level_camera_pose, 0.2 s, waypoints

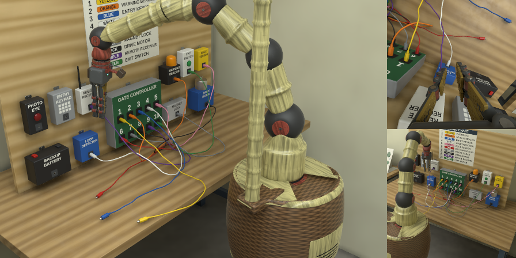R -347 704 1628, -10 99 2, -27 0 -96, 23. Base. Camera 1733, 0 43 90, 100 0 0
R413676657490599502473500404023 B500500500

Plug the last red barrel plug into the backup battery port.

R414680653490600501488500401023
